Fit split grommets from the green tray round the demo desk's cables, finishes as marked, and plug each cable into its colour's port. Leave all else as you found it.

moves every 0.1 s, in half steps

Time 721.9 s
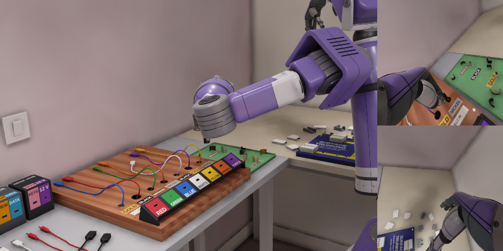C517 R630553733508588453480548586096t515488623i521606624m504606625r487607622e651528670 L505626623499600503551503414000t515460624i517447626m507456568r490459561e508580528

L416496401506500504500
L416500401505500502500
L418502400505500502500
L415502399503500503500t502494499
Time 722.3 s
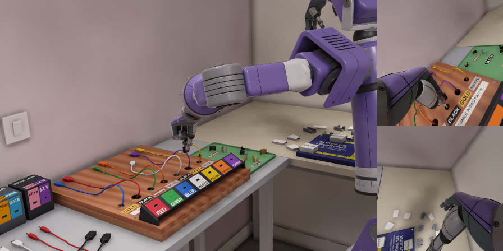C517 R630553733508588453480547586096t515488623i521606624m504606625r487607622e651528670 L487627602496600507550508414000t515460624i517447626m507456568r490459561e513557509

L418500400503500503500
L427498413505500502500t502493498i500507498r500499499e525440481
L437498426505500502500m500500499e521458487
L442500433503500503500e517490482
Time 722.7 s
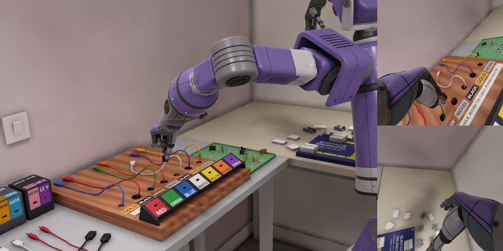C517 R630553733508588453480547586096t515488623i521606624m504606625r487607622e651528670 L472626584494599510550511414000t515460625i516447626m507456567r490458560e518543504

L441500431503498503500t502494498i501506498r500500499e520520470
L441498429503500503500t502493498i501506498e521532467
L457504444503502501500m500500499
L470498463i501504499
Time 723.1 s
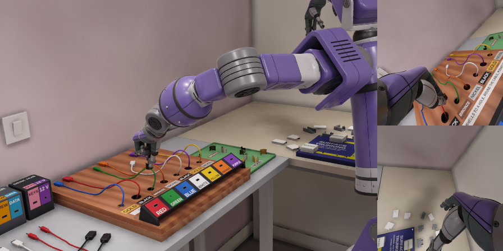C517 R630553733508588453480547586096t515488623i521606624m504606625r487607622e651528670 L461626571493599513551515415000t515462625i517449625m507456567r490458559e522548498

L484500483t502492498
L495502493t502493498i500502499m500500501
Lr500500501
L500500500501500502500i500504499
